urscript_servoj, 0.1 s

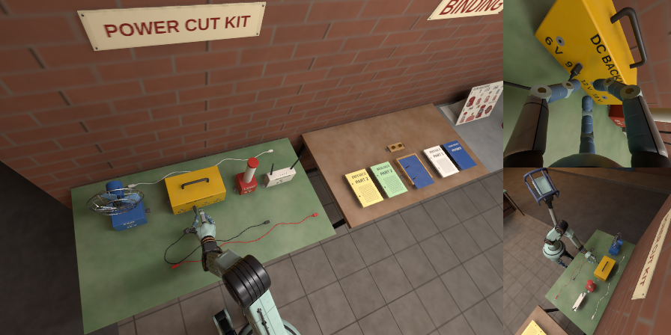R joints -11 29 128 26 -49 53, 561 34 92, 87 -16 -47, 5 -91 41, 24, tips 0 -20 146, 17 10 146, -17 10 146. Torso joints 240. Base. Camera 232 159 1256, 35 -35 -87, -45 -88 17
servoj([-0.1935, 0.4989, 2.2260, 0.4601, -0.8616, 0.9261])
rq_move(212)
set_thumb([0.000, -0.020, 0.146])
set_index([0.017, 0.010, 0.146])
set_middle([-0.017, 0.010, 0.146])
set_torso([0.240])
set_base([0.000, 0.000, 0.0000])

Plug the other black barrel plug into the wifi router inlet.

servoj([-0.2368, 0.4537, 2.2585, 0.7084, -0.8807, 0.8492])
rq_move(211)
